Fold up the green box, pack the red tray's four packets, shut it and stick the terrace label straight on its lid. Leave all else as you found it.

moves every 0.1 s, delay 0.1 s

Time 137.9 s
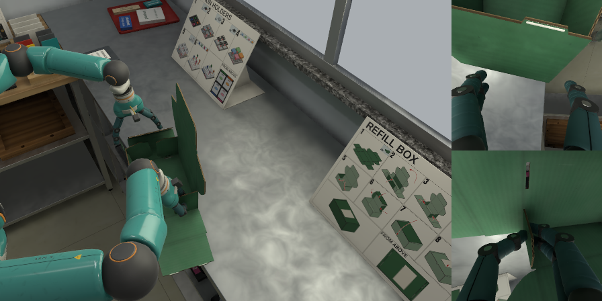C546 R470721415529591530460483590000t500495643i512508646m488508647e462645326 L430714483509600504411509455126t500573646i512427647m488427647e352655497

L507492481503498499500
L507492479503497499500i500501500
L508492478503497501500
L508493478502498502500t500499499i500503500m500502499
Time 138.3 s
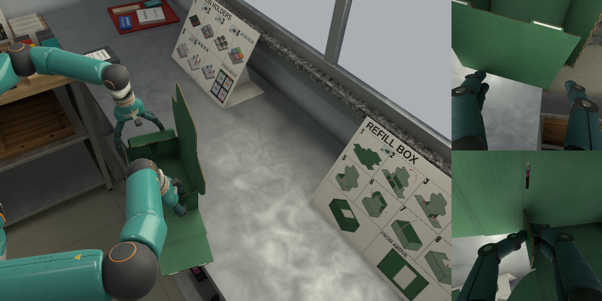C546 R470721415529591530460483590000t500495643i512508647m488508647e462645326 L433710475510599508413513452126t500573646i512426646m488427647e356653495

L508495480503498502500t500496501i500504501m500502500
L508497482503498502500t500491503i500508503m500506502
L507498486503500501500t500482504i500515504m500513503
L506499492502501501500t500482503i500517504m500514503
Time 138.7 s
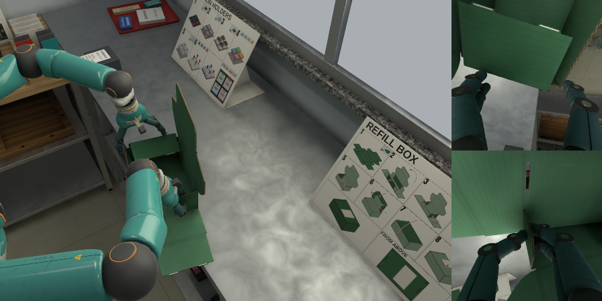C546 R470721415529591530460483590000t500495643i512508647m488508647e462645326 L437708467508599513415513450121t500568647i512429647m488431648e363652490

L505501496501501501500t500480502i500520504m500516503
L505502498501501501500t500484501i500518503m500512502
L503503498500501501500t500486499i500519502m500511500
L503504499t500486499i500519502m500508500
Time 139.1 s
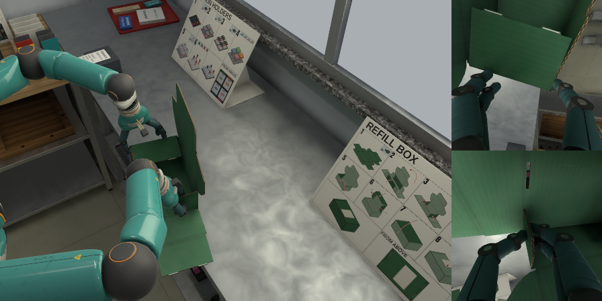C546 R470721414529591530460483590000t500494643i512508647m488508647e462645326 L438707465508598516414515451091t500551650i512437649m488449651e366652488

Lt500487498i500519501m500506499
Lt500491498i500517500m500502498
Lt500497498i500513500m500497498
Lt500501499i500510500m500492498
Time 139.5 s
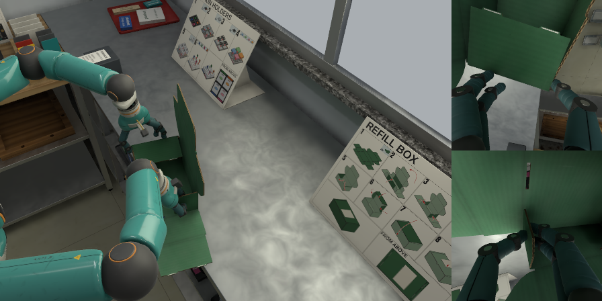C546 R470721414529591530460483590000t500494643i512508647m488508647e462645326 L439707465508598516414515451085t500549648i512439647m488456650e366652488

Lt500505499i500506500m500489498
L501504499t500505499i500504500m500490498
L500505499t500500499i500508501m500498499
L500507499t500508499i500500501m500493499
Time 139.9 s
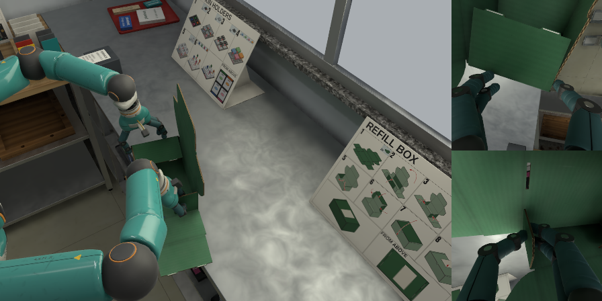C546 R470721414529591530460483590000t500494643i512508647m488508647e462645326 L439707465508598516414515451095t500554647i512439646m488445647e366652488

L500509499t500510499i500498501m500492499
L500511499i500497501
hold
L500509501499501503500
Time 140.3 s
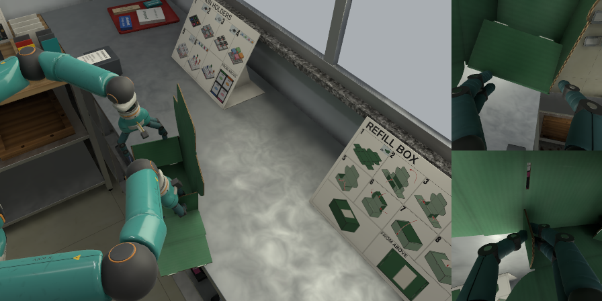C546 R470721414529591530460483590000t500494643i512508647m488508647e462645326 L439708464510598516414517451109t500563646i512436646m488438647e366652488

Lt500501500
R501501501500500500500 L501501501500500500500
hold
Li500502501
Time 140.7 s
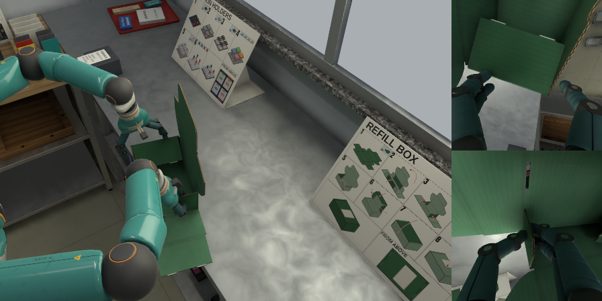C546 R470720415530590531460483590000t500494643i512508647m488507647e462645326 L439708464512598517415518451111t500564646i512435646m488437646e366653489

hold
L500500500i500502500
hold
Li500502500
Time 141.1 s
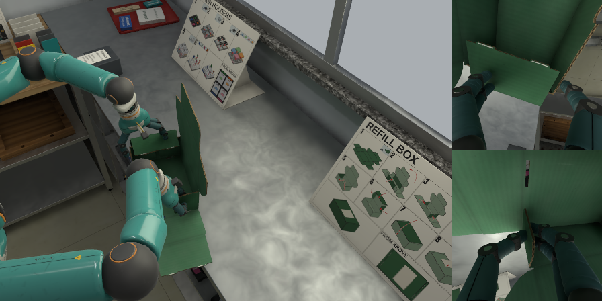C546 R470720415530590531460483590000t500494643i512508647m488507647e462645326 L439708464510598516414517451111t500564646i512436647m488437646e366653488

R500505499499500501500t500513493i500485493m500485492 L500503501500500501500
R501509499498500502500t500510496i500488495m500487494 L501508502500500503500
R501510499t500508497i500490496m500489495 L501510502
R501510499t500506498i500491496m500490496 L500511502
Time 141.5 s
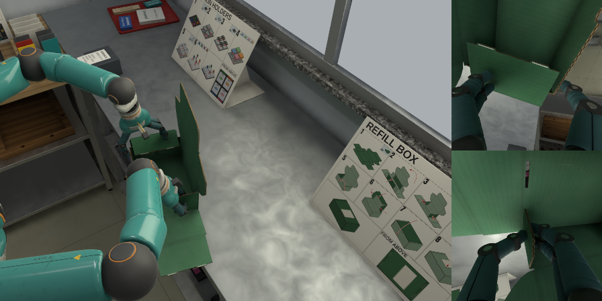C546 R470720415529591530460483590000t500494643i512509647m488507647e462645327 L439709464509598517414516451111t500565646i512437646m488437646e367653488

Rt500505498i500492496m500491496
Rt500504499i500493497m500492497 L501509502499500503500
hold
Rt500504499m500493497 Li500502502
Rt500504499i500494498
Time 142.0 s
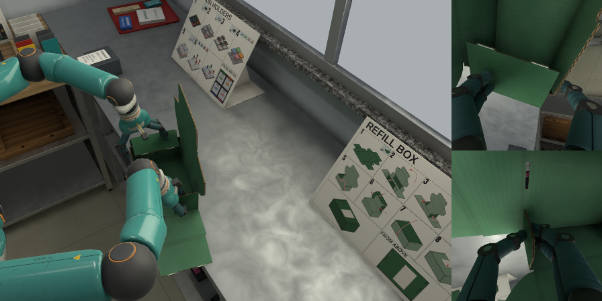C546 R470721415529591530460483590000t500493644i512509647m488508647e462645327 L439709464511598517414518452111t500565646i512436646m488437646e366653488

R502508499m500494498 L500506502t500502500i500500502m500498500
Rt500504499 L500503502t500501500i500501502m500499500
Ri500495498 L499493504496502503500t500504500i500497501m500496500
L497481507493504500500i500497501
L494476515488505497500t500502500i500497500
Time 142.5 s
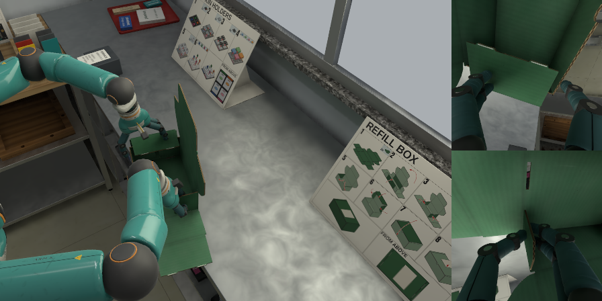C546 R470722415529591530460483590000t500493644i512509647m488508647e462646327 L439708465510598515413516453114t500566646i512435647m488435646e366653489

L492480524484507495500i500499499
L491493534482507493500
L490508540481505493500
L490522537482503494500
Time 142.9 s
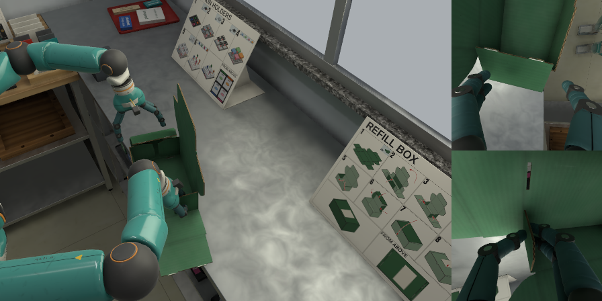C546 R470722415529591530460483590000t500493644i512509647m488508647e462646327 L436700474517598493410513458119t500568645i512433647m488433646e354653496

L492531529483502494500e478520508
L496530515486501495500
L500523501490500496500
L503513490492499495500
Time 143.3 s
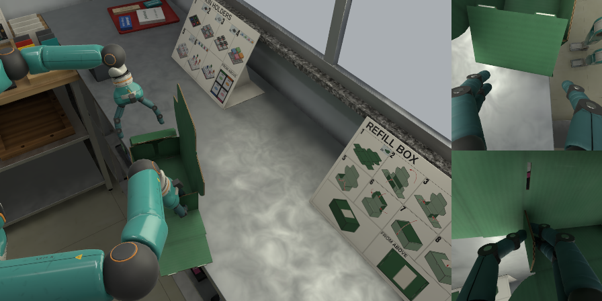C546 R470722415529591530460483590000t500493644i512509647m488508647e462646327 L433711485525592468410510458119t500568645i512433647m488433646e344661499

L504502485493499494500
L505496483493499493500
L506494481492499492500
L507495480491499493500
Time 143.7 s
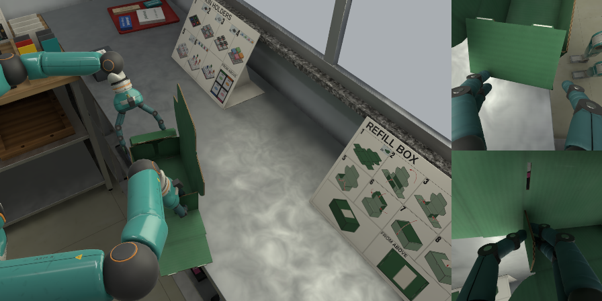C546 R470722415529591530460483590000t500493644i512509647m488508647e462646327 L435713480533585459411513456119t500568645i512433647m488433646e341665500

L507496480492500493500
Rt500505498i500496499m500495498 L507498479493499494500
L506501481494498496500m500502501
L505502483495495498500
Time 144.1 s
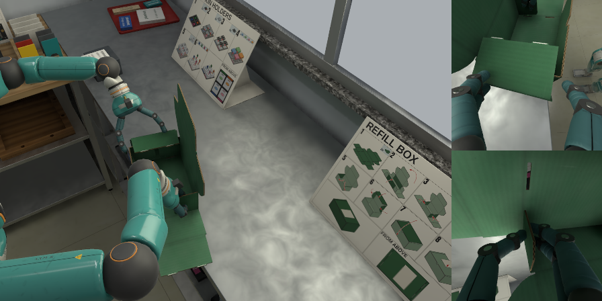C546 R470722415529591530461483590000t500493644i512509647m488508647e462646327 L437710471542576450414517453120t500568645i512433647m488430646e338669500

R501504499 L504502486497493498500m500503502
L504502489499491499500m500504502
L504502489500489500500
L504501491500489500500m500504501e496493502
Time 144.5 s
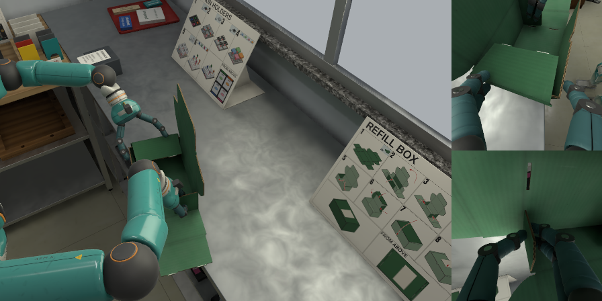C546 R470722415529591530460483590000t500493644i512509647m488508647e462646327 L440710465550572452419517443120t500568645i512433647m488431647e336670501

L502501493499491500500e497493502
L501501496499495500500
Lm500504501
Lm500505501
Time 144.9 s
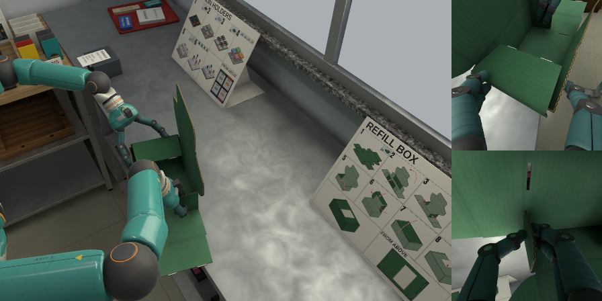C546 R470722415529591530460483590000t500493644i512509647m488508647e462646327 L441711462556572458427517433120t500569645i512432646m488431647e334668501

hold
L501501500
Rt500511494i500490496m500490496 L501501499499499500500i500501500
Rt500518490i500485493m500484493 L501501499498499499500t500499500
Rt500520488i500483492m500482492 L501502498496499498500m500505501
R500504499i500483492m500482491 L502503498495498497500i500501501
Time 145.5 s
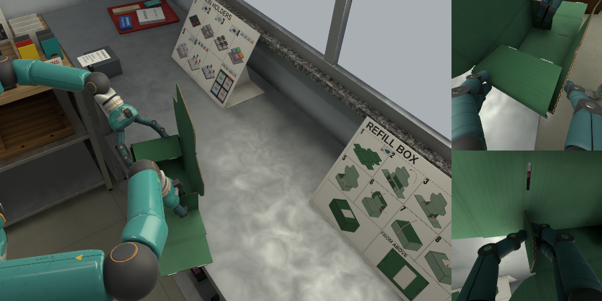C546 R470722415529591529461483590000t500494643i512509647m488508647e462646327 L441711462557571458428517433119t500569645i512433646m488432647e334668501

R500505499 L502506498496498497500
L501508499
R500505499 L500510499
L500512499i500499500
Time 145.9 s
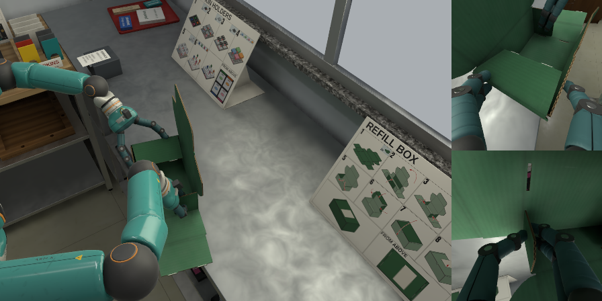C546 R470722414529591530461483590000t500494643i512509647m488508647e462646327 L441711461561566456431518430118t500569645i512434647m488433646e332670501

L500513500t500499501
L500513500
hold
hold
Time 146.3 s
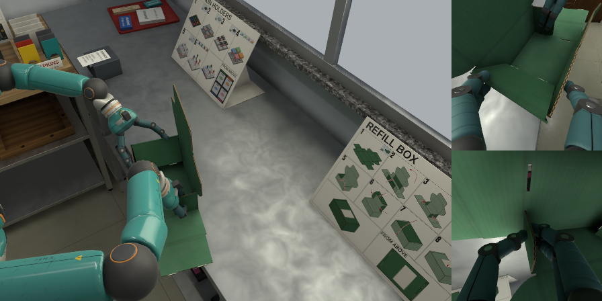C546 R470722414529591530461483590000t500494643i512509647m488508647e462646327 L441712461563565457431520430120t500569646i512433647m488431646e332671501

Lm500508502
L500512500m500508503
L500513500i500499499m500509503
L500516500t500498500
L500519500
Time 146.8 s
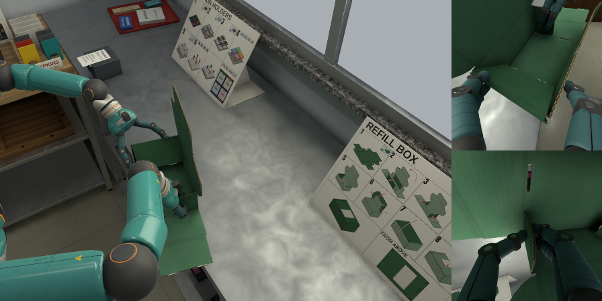C546 R470722414529591530460483590000t500494643i512508647m488508647e462646327 L441713461563564457431521431120t500569646i512433647m488430645e331672501

L499520500497500505500m500511504
L499520501
Li500501501m500513504
Lm500514504
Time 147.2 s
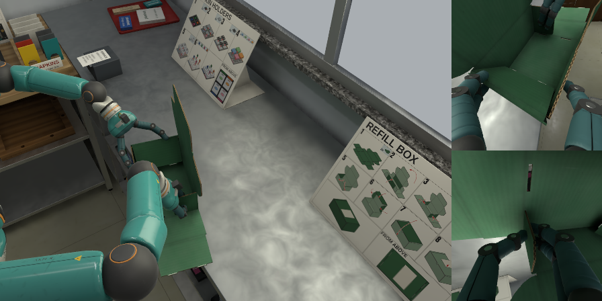C546 R470722414529591530460483590000t500494643i512508647m488508647e462646327 L441713460565563457431524431121t500568645i512431645m488428645e331673501

Lm500515504
Li500502501m500516504
Li500502502m500516505
Lm500517505
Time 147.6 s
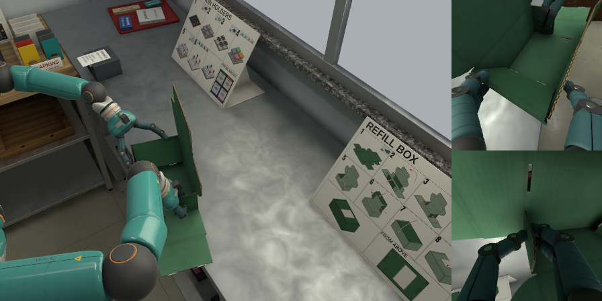C546 R470722414529591530460483590000t500494643i512508647m488508647e462646327 L442714461565563457431524431121t500568645i512432646m488429645e331673501

Lm500517505
Lm500518505
hold
Lm500518504
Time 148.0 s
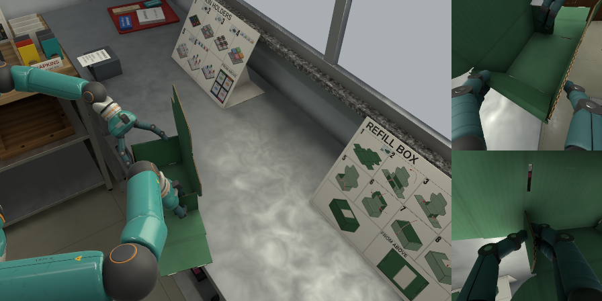C546 R470722414529591530460483590000t500494643i512508647m488508647e462646327 L442714460565563457431524432119t500568645i512433647m488430646e331673501

Lm500519504
L499515501497499508500t500497501m500508503
L499512501498499509500t500494502i500502500m500507502
L500508501501498510500m500506502
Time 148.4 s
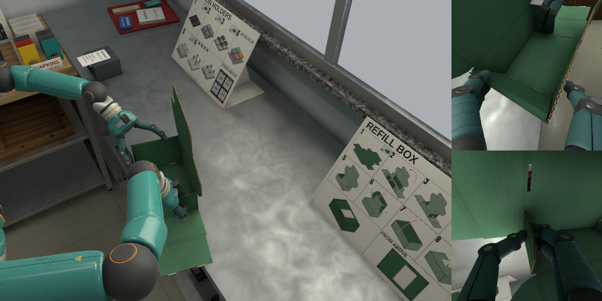C546 R470722414529591530460483590000t500494643i512508647m488508647e462646327 L442714460564564458431524432119t500568646i512433648m488430646e331673501

L501504501505498512500
L501502501512497515500t500495501i500503501
L501501500519496518500
L502502499523494520500t500497501
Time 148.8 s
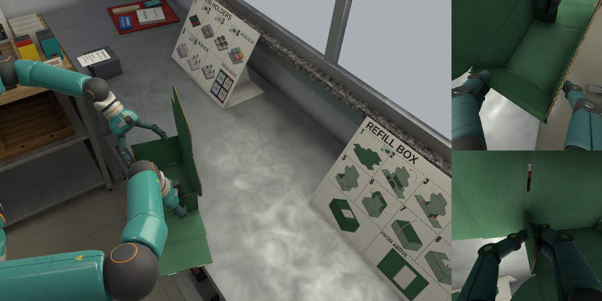C546 R470722414529591530460483590000t500494643i512508647m488508647e462646327 L442713460555578470430524433116t500566646i512434647m488431646e336667501

L502502499525494520500t500498500m500505501
L503502499526494520500i500501500e551478479
L503502498527493519500m500504501
L503502497528493519500t500499500
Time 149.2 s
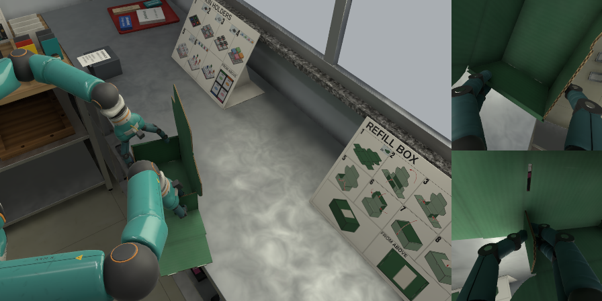C546 R470722414529591530460483590000t500494643i512508647m488508647e462646327 L442713460533594506428529437115t500566646i512435647m488432647e355658495

L504503496527494518500t500499500i500499500m500503500
L505505494525495516500t500500501m500503501
L505506492522496514500t500501500i500498500
L505508489514499511500m500503501
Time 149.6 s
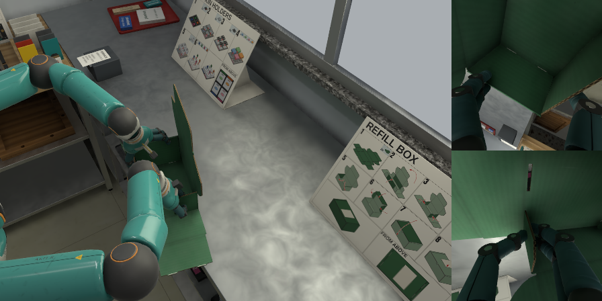C546 R470722415529591530460483590000t500494643i512508647m488508647e462646327 L443714459508589544425535443117t500566646i512434647m488430646e376654480

L505510487504501507500
Rt500519488m500484493 L504512487496504504500
L503515488491507504500t500502500
L500515494489509503500m500508503e494504508
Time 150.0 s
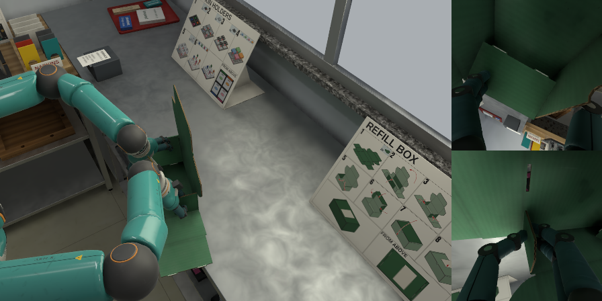C546 R470723414529591530461483590000t500495643i512509647m488507647e462646327 L444717454502587549422532447120t500567646i512433647m488427645e384655471

L498516498489510503500m500509503
L498513501491509502500m500509503
L499508503493506501500
L499504502496503501500m500505501
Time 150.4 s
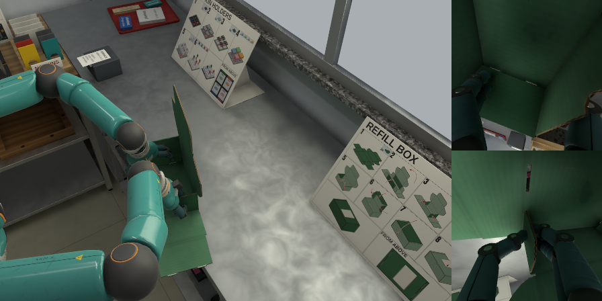C546 R470723414529591529461483590000t500495643i512509647m488507647e462646327 L444722453505592538414524454119t500569646i512433647m488434647e381657474

hold
L500501500499500500500m500502500
Lt500499499
Lm500499499
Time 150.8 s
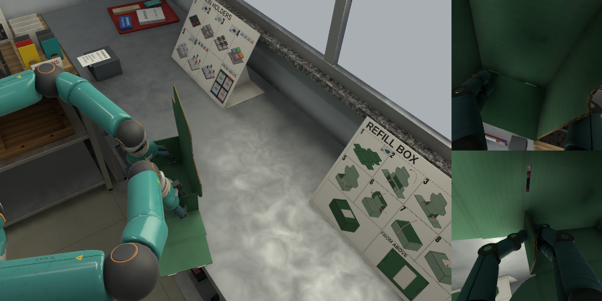C546 R470723414529591530461483590000t500495643i512509647m488507647e462646327 L443723453506593535413522455117t500569646i512433647m488437648e380658476

hold
Lm500498499
L501501501m500497499
L501502501
Lm500496500
Lt500501501
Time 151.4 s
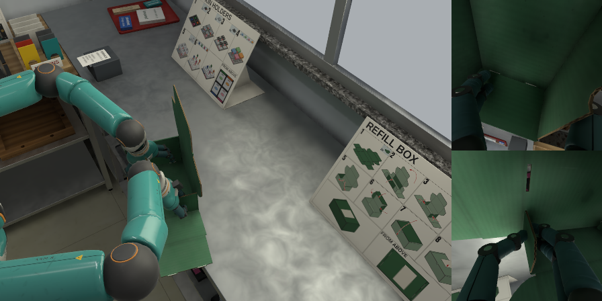C546 R470723414529591530461483590000t500495643i512509647m488507647e462646327 L444723453506593535413522455117t500568645i512433647m488435647e380658476

Lm500497500
hold
R500505500
R500507500
R500509500 L500501502t500499500
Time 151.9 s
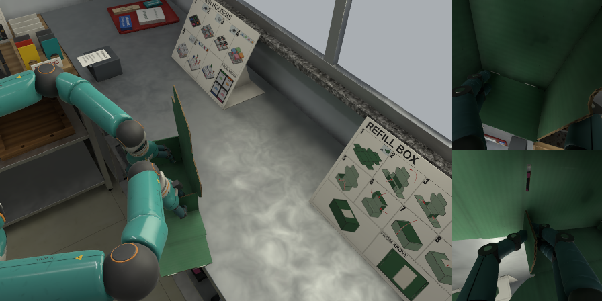C546 R470723414529591530461483590000t500495643i512509647m488507647e462646327 L444723453506593535413522455119t500569646i512433647m488432647e380658476

R500511499 L500501503499500500500
R500511499i500481491 L499502506497500500500
R500511499 L498502509496501500500
L498503511496501499500
